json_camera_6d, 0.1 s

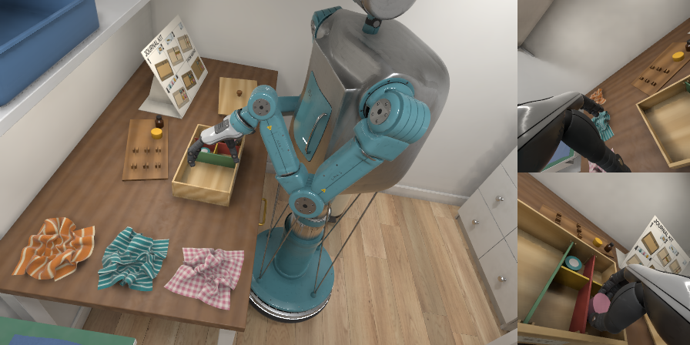R -108 -125 1239, -18 68 71, -86 -46 23, 33, tips 15 23 124, 21 71 125, 4 72 125. L -119 -35 884, -13 70 70, 98 -2 20, 96, tips 15 12 123, 21 -106 124, 4 -106 125. Base. Camera 853, 14 -70 -70
{"right": {"position": [-0.108, -0.125, 1.239], "rotation": [-0.484, 0.565, -0.668, -0.856, -0.465, 0.227], "gripper": 0.033, "thumb": [0.015, 0.023, 0.124], "index": [0.021, 0.071, 0.125], "middle": [0.004, 0.072, 0.125]}, "left": {"position": [-0.119, -0.035, 0.884], "rotation": [-0.149, -0.710, 0.688, 0.981, -0.016, 0.195], "gripper": 0.096, "thumb": [0.015, 0.012, 0.123], "index": [0.021, -0.106, 0.124], "middle": [0.004, -0.106, 0.125]}, "base": [0.000, 0.000, 0.000]}

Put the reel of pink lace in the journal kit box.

{"right": {"position": [-0.109, -0.122, 1.242], "rotation": [-0.484, 0.567, -0.667, -0.854, -0.470, 0.221], "gripper": 0.018, "thumb": [0.016, 0.031, 0.123], "index": [0.020, 0.066, 0.124], "middle": [0.004, 0.069, 0.124]}, "left": {"position": [-0.119, -0.035, 0.883], "rotation": [-0.149, -0.710, 0.688, 0.981, -0.016, 0.195], "gripper": 0.096, "thumb": [0.015, 0.012, 0.123], "index": [0.021, -0.106, 0.124], "middle": [0.004, -0.106, 0.125]}, "base": [0.000, 0.000, 0.000]}
